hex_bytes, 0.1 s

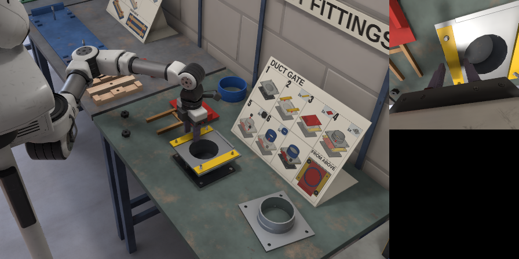R -3 948 1094, 0 100 0, 54 -1 -84, 44. Base. Camera 1030, 0 65 76, 100 -1 0

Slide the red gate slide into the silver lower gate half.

82F7E078C8008026E599F800800800
